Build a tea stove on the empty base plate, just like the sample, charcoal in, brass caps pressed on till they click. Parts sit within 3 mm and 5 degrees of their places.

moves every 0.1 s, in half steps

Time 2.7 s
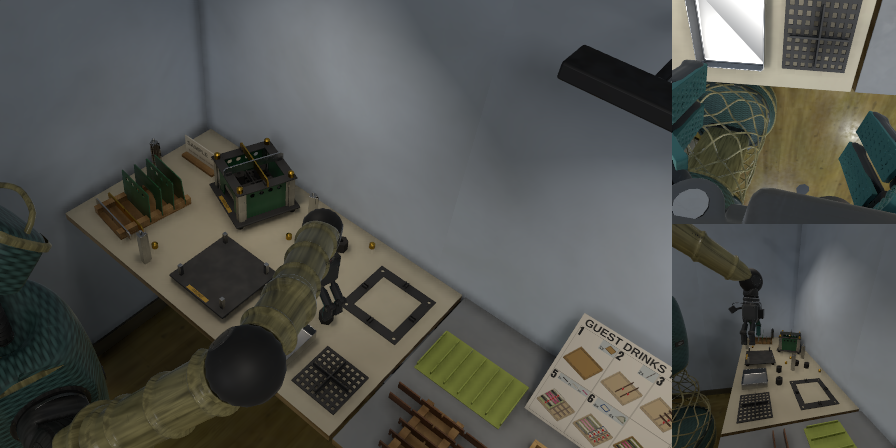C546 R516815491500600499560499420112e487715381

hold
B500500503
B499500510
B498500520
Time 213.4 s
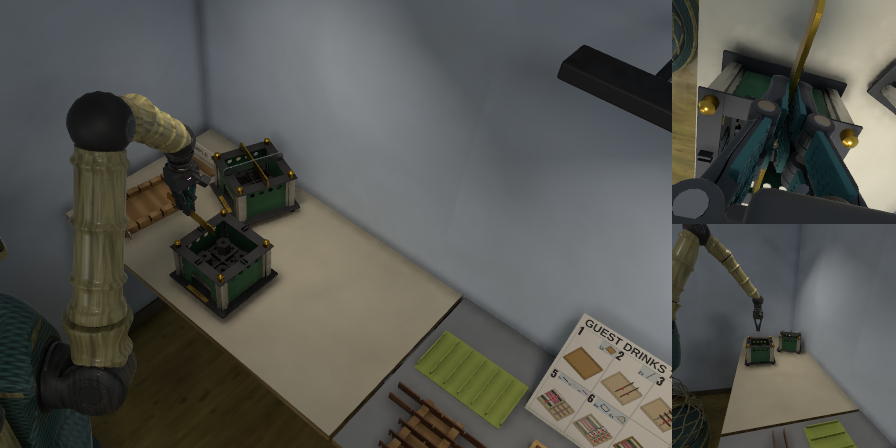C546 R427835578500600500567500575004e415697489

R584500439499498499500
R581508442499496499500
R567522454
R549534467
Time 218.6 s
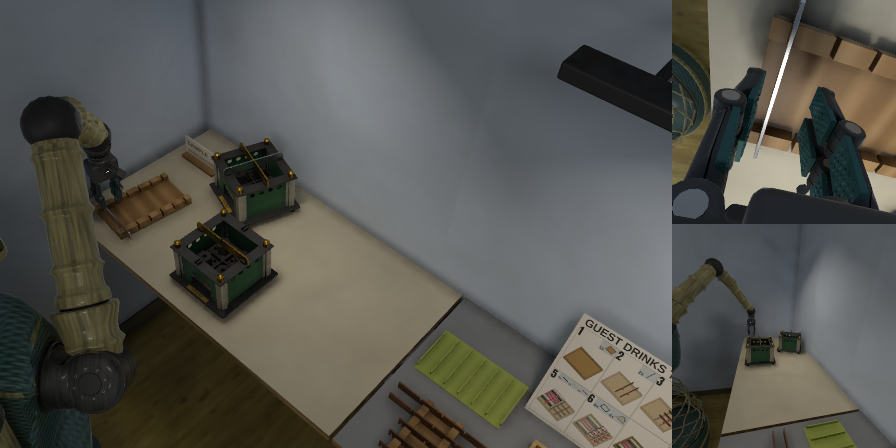C546 R360867614501600499573500568040e375728526

hold
R505518486501500499482
R511536472
R511548474
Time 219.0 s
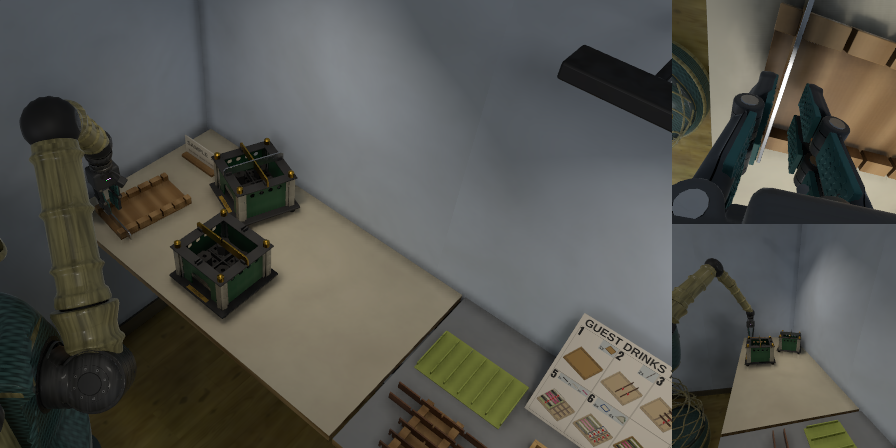C546 R361871611501600500573499568021e375729526

R507550487
R503542497
R501530499
hold
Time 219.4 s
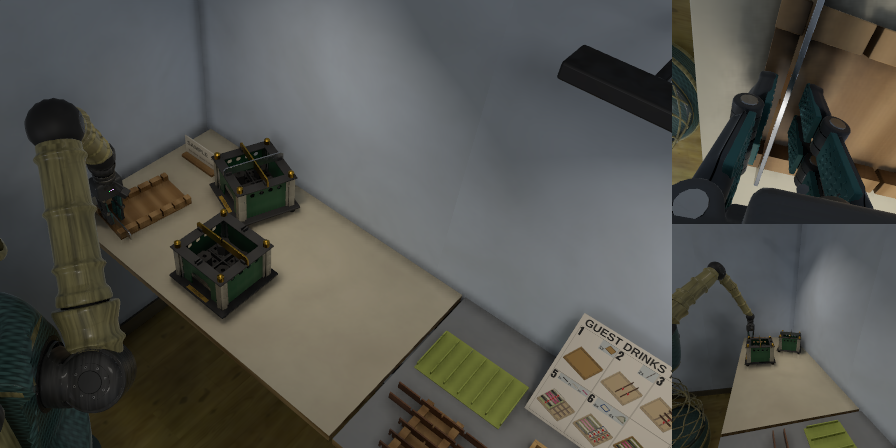C546 R362880610501600500573499568022e375733530

R499502499
R499500499500500500478
hold
hold
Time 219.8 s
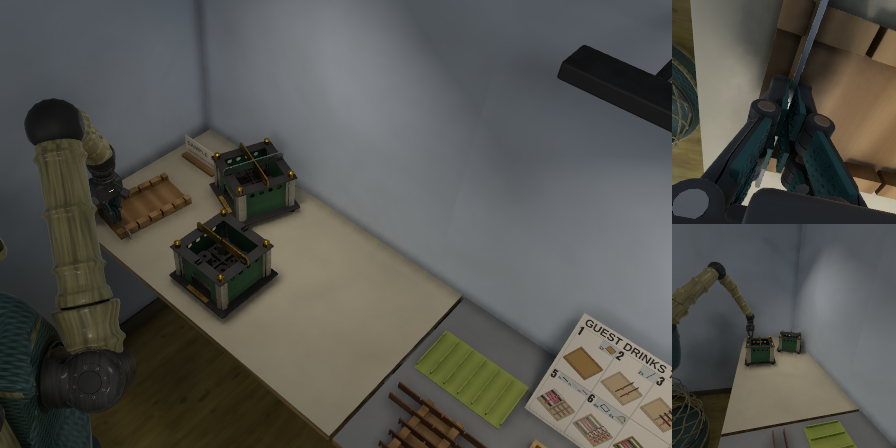C546 R362880609501600500573499568003e375733530

hold
hold
hold
R500476500
R503452500
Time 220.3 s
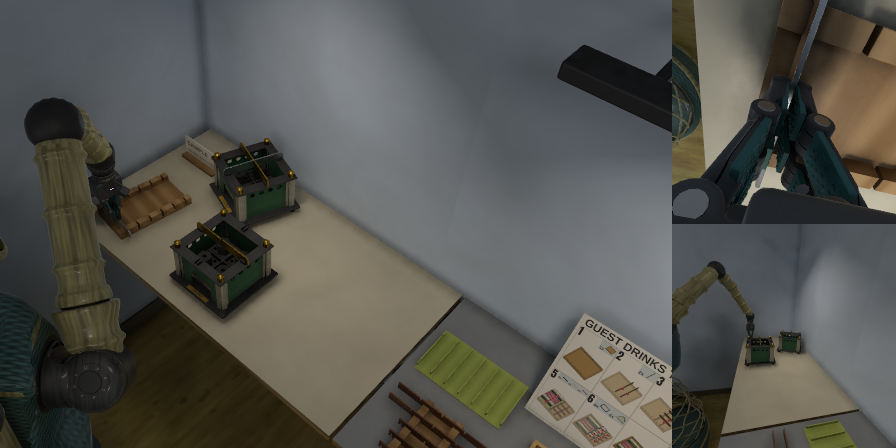C546 R362877610501600500573499568004e375732529

R515432490501506501500
R535426478500516500500
R556432468500528500500
R573442459500534500500
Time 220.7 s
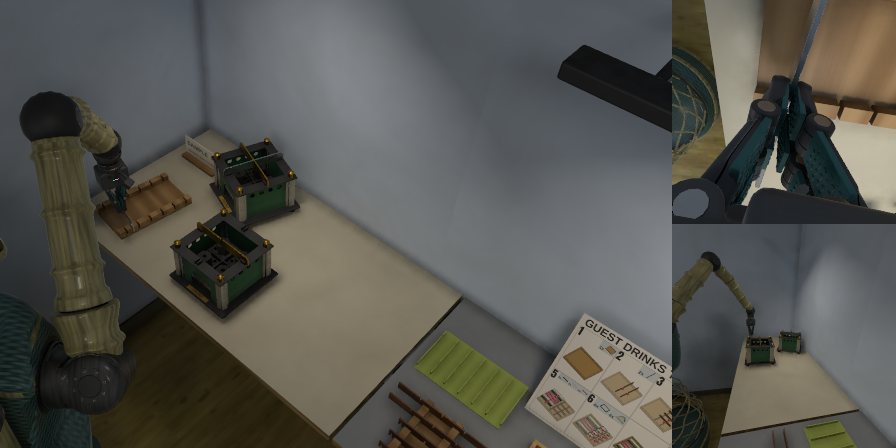C546 R372863604501600501583499556004e378721520

R580448455499536501500e516454452
R581452454497538500500e513458452
R579454454499538499500
R580454455499538499500
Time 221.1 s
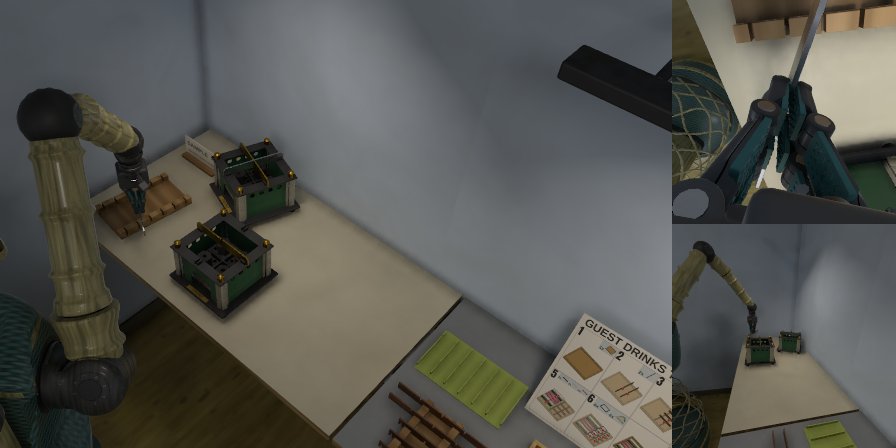C546 R390852594501600501595499530004e383711509

R581454454499538499500
R581456454499538499500
R581456454499538499500
R580456455500538500500
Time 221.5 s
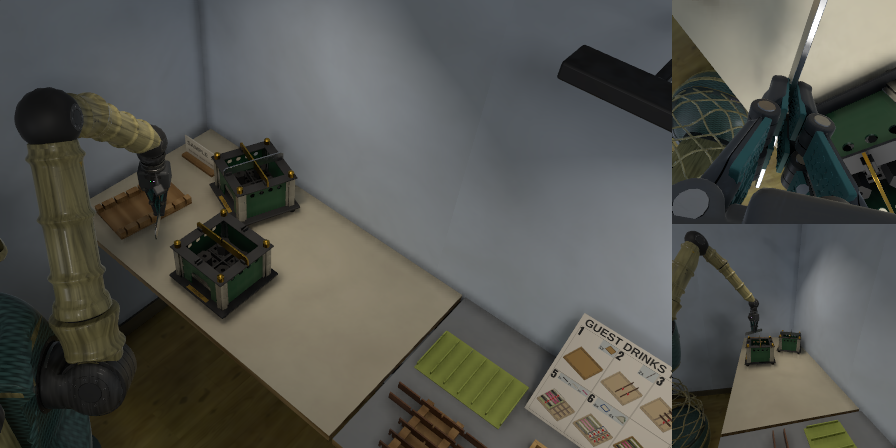C546 R408842584501600500600499501004e387704499

R581458454500538500500e502478463
R583460455499538499500e498482467
R580462455499538499500e502484469
R580466455499538499500
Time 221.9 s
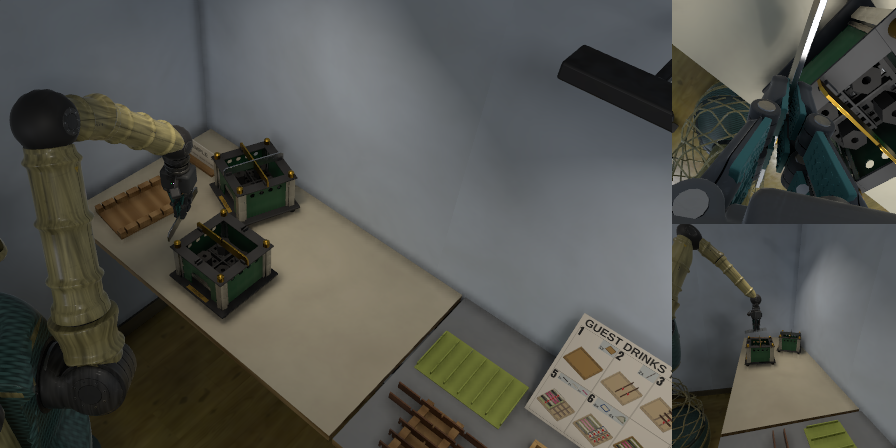C546 R426834574500600500596500472004e389699491

R581470454499538499500
R581474456499538499500
R581486456499538499500
R579502456499536499500
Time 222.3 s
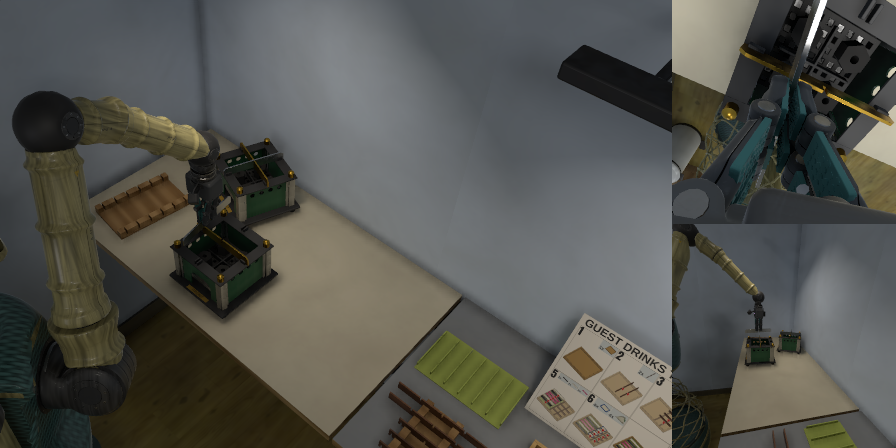C546 R444829565501600500584500446004e392696487

R562528465499530499500
R542546477499520499500
R521534490500510497500
R506510497
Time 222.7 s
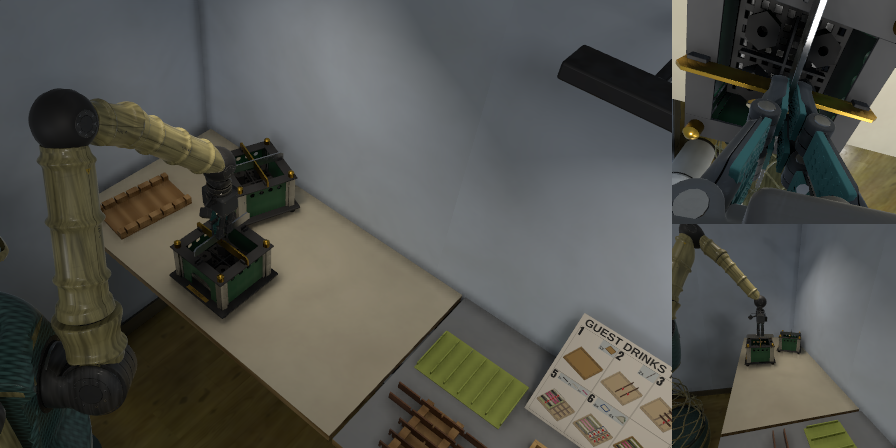C546 R453837561501600500576499435004e396698491

hold
R499498499500500500500
R500502500
R499514499
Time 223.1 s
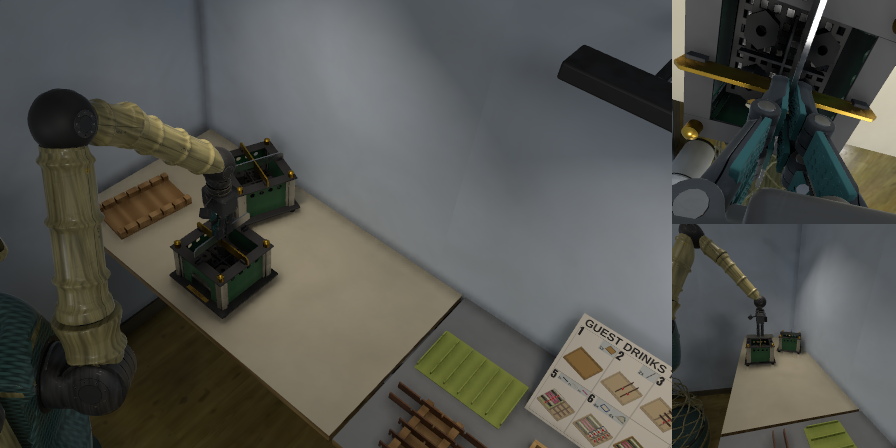C546 R452837560501600500576499435004e396698491

R493524496
R494524497
R497514500
R500508500
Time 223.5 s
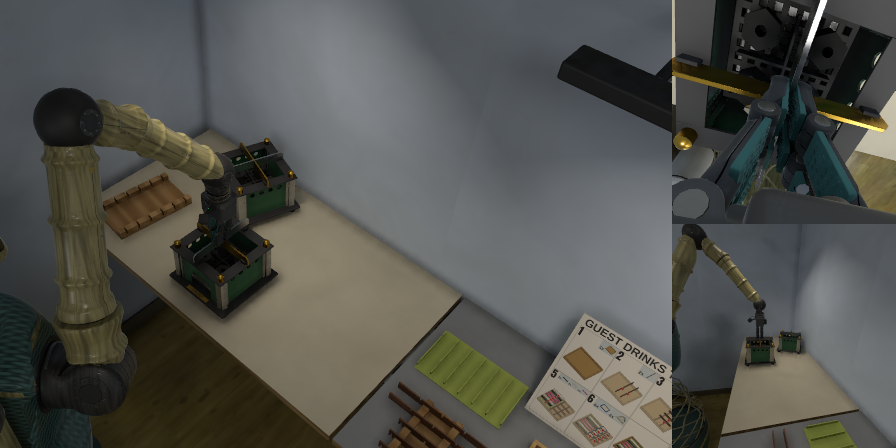C546 R452842560501600500576499435004e398699494

R500510500
R500514500e502506513
R500516500e502508513
R499512499e504504507
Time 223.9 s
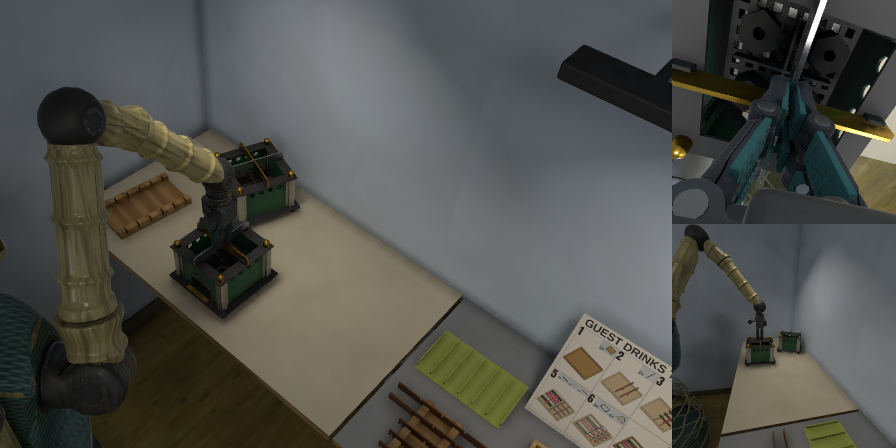C546 R452845560501600500576499435004e398700496

R499506499e504502504
Re501500501
hold
hold
R499504499500500500510
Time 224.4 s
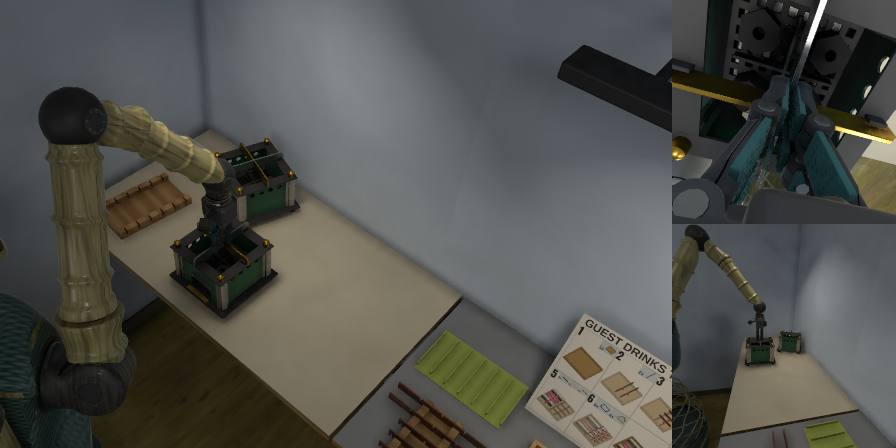C546 R452845560501600500576499435003e399701497

hold
R500500500
hold
R500488500
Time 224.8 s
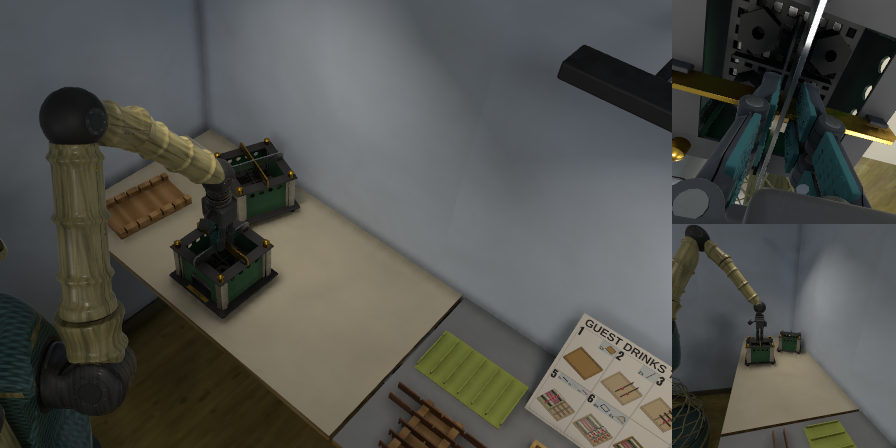C546 R452846560501600499576499435016e399701497

R500470500
R500446500500500500540
R499426499500500500540
R497418494500500500540
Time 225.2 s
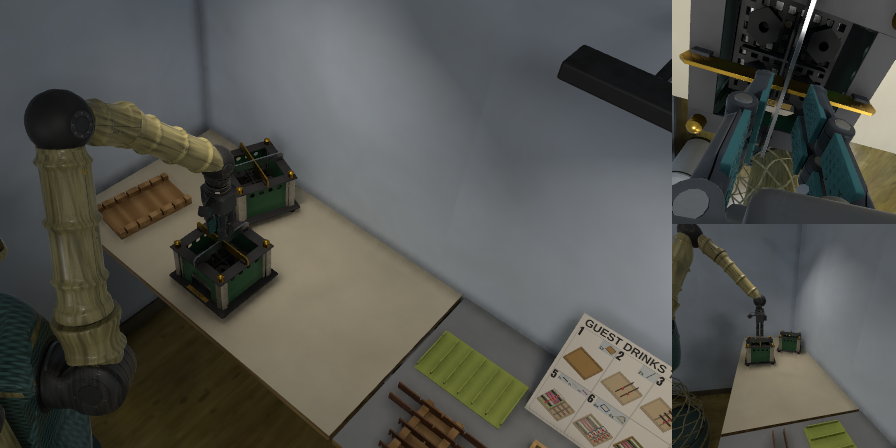C546 R452833560501600500576499435040e395697490

R494416486500500500539e464480445
R488424469e459480438
R479440447e459478430
R476458435
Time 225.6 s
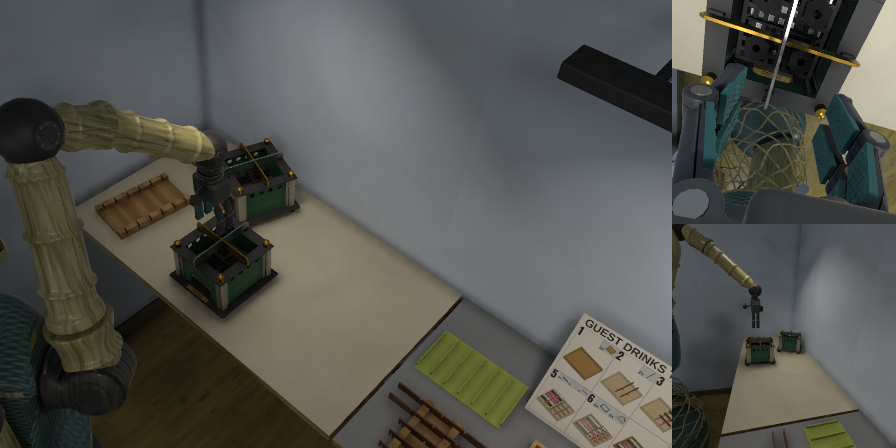C546 R449818551501600500576499435067e387693476

R479474438
R487486456
R493496482
R497500497
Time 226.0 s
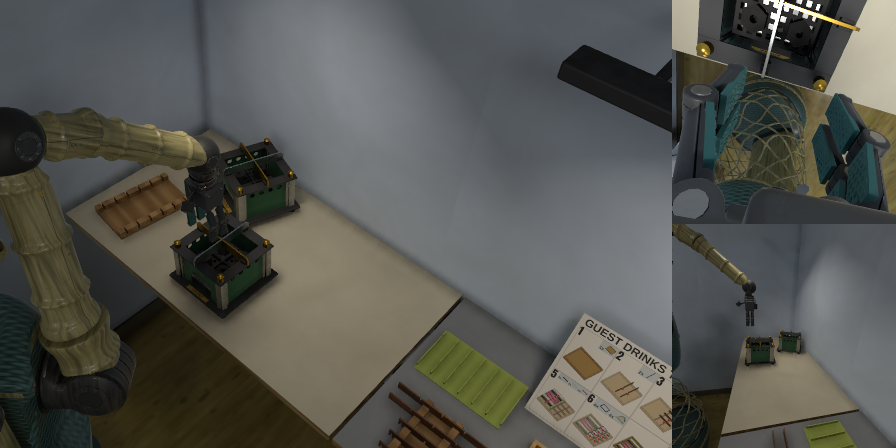C546 R446815543501600500576499435067e383690466

hold
hold
hold
hold
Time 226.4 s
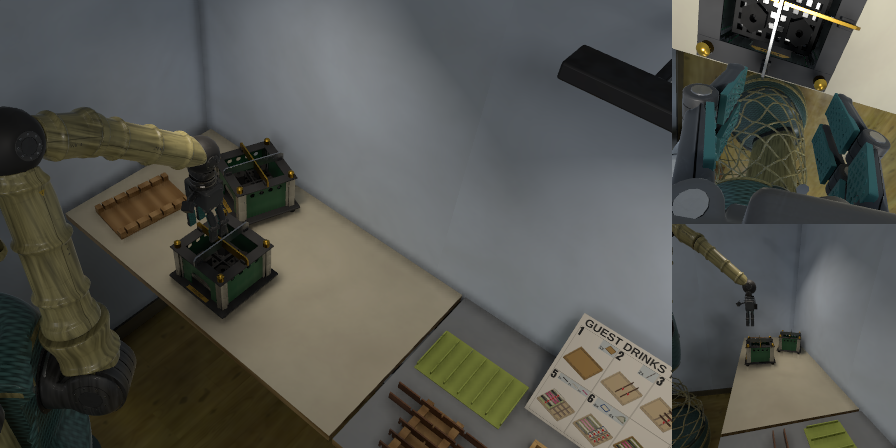C546 R446815543501600500576499435067e382690466

hold
hold
hold
hold
